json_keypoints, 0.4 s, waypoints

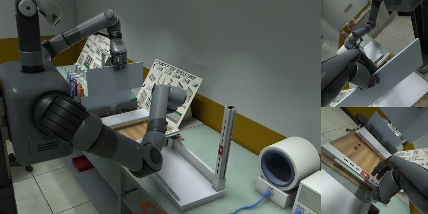R 561 95 109, 10 0 -100, -8 100 -1, 45, tips 17 16 124, 26 78 124, 6 78 125, -15 78 121. L 478 393 316, 0 -1 -100, 7 100 -1, 0, tips 16 -37 123, 24 -53 125, 6 -52 124, -13 -50 121. Base. Camera -79 -957 764, 47 78 -41, 87 -50 5
{"right": {"points": [549.3, 94.9, 228.3, 563.4, 62.0, 109.2, 558.4, 127.1, 108.5], "thumb": [16.7, 16.0, 123.6], "index": [26.4, 77.9, 124.5], "middle": [5.6, 77.5, 124.7], "ring": [-15.3, 77.9, 121.4]}, "left": {"points": [478.4, 393.3, 436.3, 478.9, 402.6, 316.3, 477.5, 382.6, 316.4], "thumb": [16.3, -37.4, 123.2], "index": [24.0, -53.1, 124.7], "middle": [5.6, -52.5, 124.3], "ring": [-12.9, -50.5, 120.8]}, "base": [0.0, 0.0, 0.000]}

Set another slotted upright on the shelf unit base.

{"right": {"points": [567.9, 133.6, 204.7, 561.5, 100.8, 84.8, 556.1, 166.0, 85.2], "thumb": [16.7, 16.2, 123.6], "index": [26.5, 77.3, 124.5], "middle": [5.6, 77.7, 124.9], "ring": [-15.5, 77.3, 121.3]}, "left": {"points": [477.8, 392.8, 437.3, 478.4, 402.0, 317.3, 476.9, 382.1, 317.4], "thumb": [19.7, -68.4, 108.9], "index": [22.0, -30.2, 112.7], "middle": [5.6, -47.6, 121.8], "ring": [-12.9, -44.4, 117.8]}}
